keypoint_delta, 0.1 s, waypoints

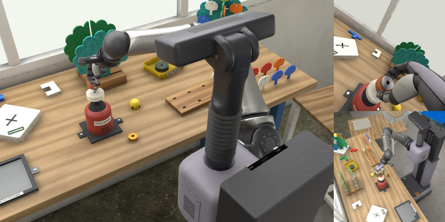R -219 663 910, -24 97 -10, -38 0 93, 32, tips 12 17 105, 21 62 105, 5 62 105, -8 36 47. Base. Camera 853, 0 65 76, 100 0 0

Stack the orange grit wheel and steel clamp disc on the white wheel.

R500511500495500512505501487t503514497i498492498m500494499r500500500 B500500500
